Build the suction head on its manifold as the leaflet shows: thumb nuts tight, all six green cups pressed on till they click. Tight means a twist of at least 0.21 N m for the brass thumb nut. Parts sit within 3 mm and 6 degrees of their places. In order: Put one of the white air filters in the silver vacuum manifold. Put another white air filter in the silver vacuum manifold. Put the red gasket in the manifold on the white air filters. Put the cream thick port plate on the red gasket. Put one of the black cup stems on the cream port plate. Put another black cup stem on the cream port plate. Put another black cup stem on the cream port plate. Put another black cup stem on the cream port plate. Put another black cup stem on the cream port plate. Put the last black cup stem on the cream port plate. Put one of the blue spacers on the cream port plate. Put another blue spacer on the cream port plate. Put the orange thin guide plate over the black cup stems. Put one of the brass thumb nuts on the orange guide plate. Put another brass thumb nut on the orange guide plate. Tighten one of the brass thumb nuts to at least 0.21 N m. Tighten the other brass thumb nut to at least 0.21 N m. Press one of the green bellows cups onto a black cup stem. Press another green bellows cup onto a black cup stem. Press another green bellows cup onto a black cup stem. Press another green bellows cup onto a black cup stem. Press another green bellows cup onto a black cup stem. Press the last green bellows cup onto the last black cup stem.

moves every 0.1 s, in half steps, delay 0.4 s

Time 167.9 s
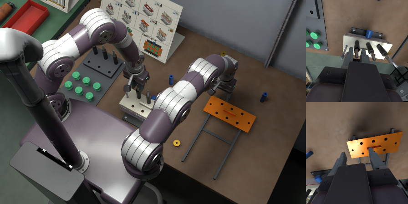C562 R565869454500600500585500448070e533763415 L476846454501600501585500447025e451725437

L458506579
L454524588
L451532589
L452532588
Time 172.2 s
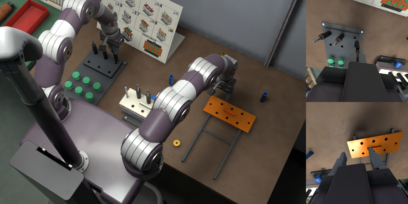C562 R565869454500600500585500448070e533763415 L450855506500600501585500447009e432743470

L542432415
L544432415
L542432415
L542432415
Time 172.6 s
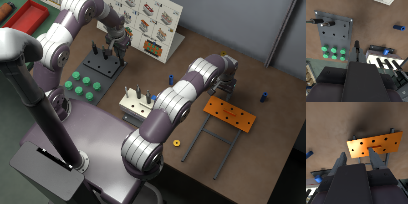C562 R565869454500600500585500448070e533763415 L459840489500600501585501447009e436728457

L544432415
L544444414
L548466406
L548490404
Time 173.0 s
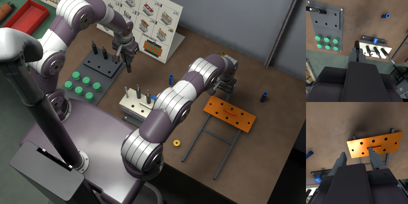C562 R565869454500600500585500448070e533763415 L468826472500600501585500447009e438715442

L547512408
L541540419498500500500
L531572433
L525588444
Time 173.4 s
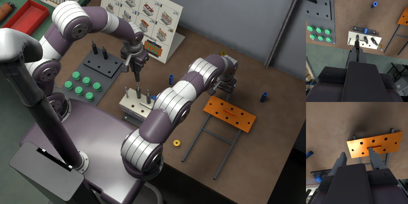C562 R565869454500600500585500448070e533763415 L478816453500600501585501447009e438708429

L522592449
L518578457
L514558466
L507536479
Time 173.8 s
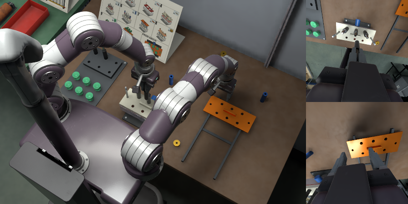C562 R565869454500600500585500448070e533763415 L486827437499600500585501447009e447713423

hold
L497502497
hold
hold
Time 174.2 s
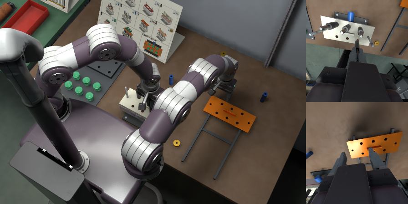C562 R565869454500600500585500448070e533763415 L491842429500600500585500447009e458723421

hold
hold
hold
hold
L498500500
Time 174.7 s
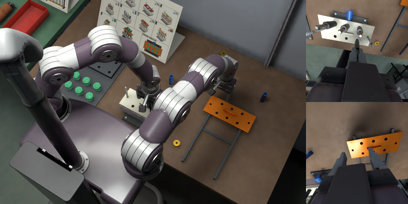C562 R565869454500600500585500448070e533763415 L491844429500600500585500447009e459725421

L498504500
L498506500
L496508499
L496510499
L498510500
L498510500
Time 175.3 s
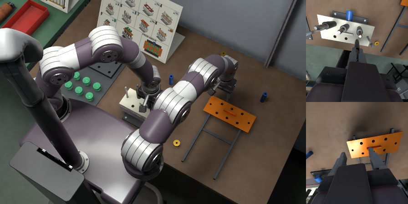C562 R565869454500600500585500448070e533763415 L491845429500600500585500447009e460726421

L497510497
L497510497
L498508500
L498506500
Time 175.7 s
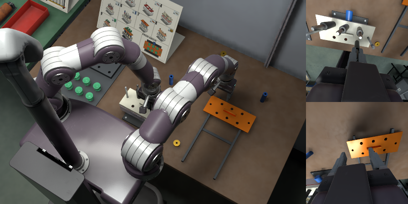C562 R565869454500600500585500448070e533763415 L491847429500600500585500447009e461727421

hold
hold
L496500499500500498516
hold
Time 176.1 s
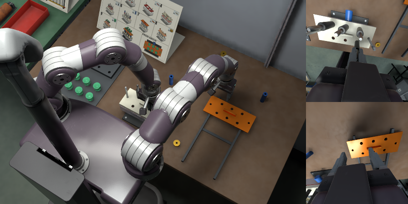C562 R565869454500600500585500448070e533763415 L491849429500600500585500447009e462729421

L498500500500500500500
hold
hold
hold
L497494497
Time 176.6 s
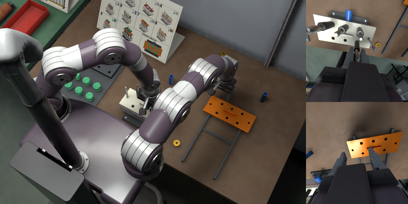C562 R565869454500600500585500448070e533763415 L491849429501600500585500447025e462729421

L497484497
L498468500
L498454500
L492448508
L474456535
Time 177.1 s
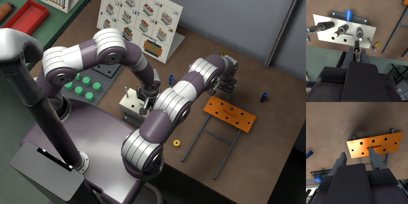C562 R565869454500600500585500448070e533763415 L491849429500600500585500447025e461728421

L457470564
L445488582
L441500591
L438506595
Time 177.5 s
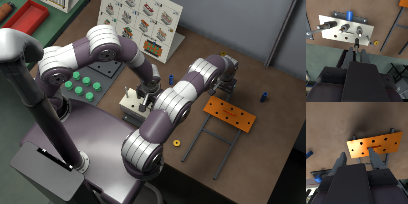C562 R565869454500600500585500448070e533763415 L490841429501600500585500447025e457723420

L438508595
L438512593
L438518593
L438522593
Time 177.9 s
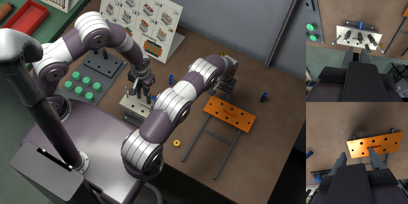C562 R565869454500600500585500448070e533763415 L480837446501600500585499447025e450719430

L440524593
L438526593
L438528593
L441528591
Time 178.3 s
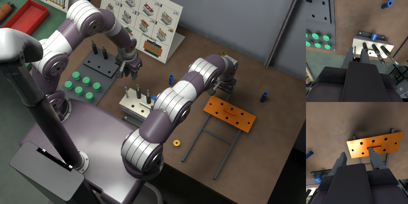C562 R565869454500600501585500448070e533763415 L468840466501600499585499447025e443722443

L441528591
L441528591
L441528589
L443528588
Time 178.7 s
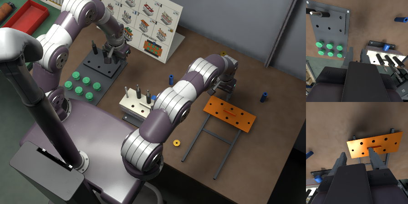C562 R565869454500600500585500448070e533763415 L455845485501600499585499447025e436728456

L448524578
L458518560502500500500
L473512539
L486506517
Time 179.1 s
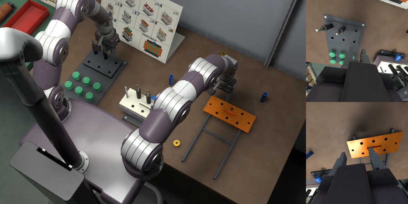C562 R565869454500600500585500448070e533763415 L443851505500600499585499447025e428737468

hold
L500498500
hold
hold
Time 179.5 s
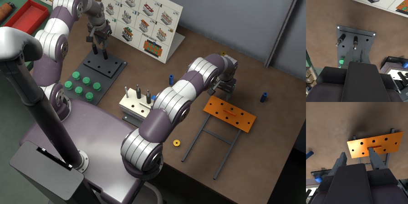C562 R565869454500600500585500448070e533763415 L434856519500600499585499447025e422746475

L498506498
L498516498
L498532498
L498544498
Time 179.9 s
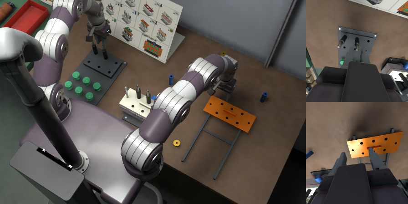C562 R565869454500600500585500448070e533763415 L434856519500600500585500447025e422746475

L500542498
L500530498
L498514498
hold
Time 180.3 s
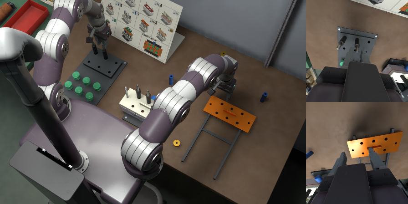C562 R565869454500600500585500448070e533763415 L434861519500600500585500447025e422752477

Le504500509
L500498498
hold
L500498498500500500475
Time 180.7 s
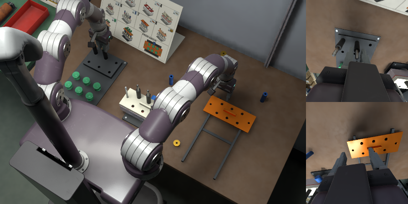C562 R565869454500600500585500448070e533763415 L434867519500600500585500447025e423755477

hold
hold
hold
hold
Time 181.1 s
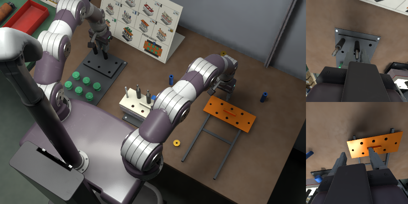C562 R565869454500600500585500448070e533763415 L434867519500600500585500447025e423755478

L498498498
L498494498
L498478498
L501456494
L511438478
L522428458
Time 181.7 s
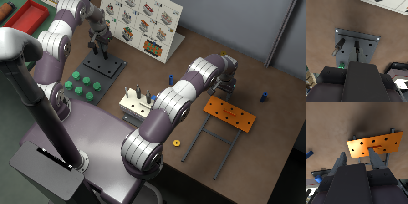C562 R565869454500600500585500448070e533763415 L434867519500600500585500447009e423755478

L532432438
L540442423
L546446416
L546446416
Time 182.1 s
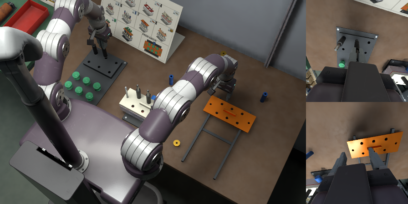C562 R565869454500600500585500448070e533763415 L435859518500600501585500447009e423747475

L543448417
L542448415
L544446415
L545448418
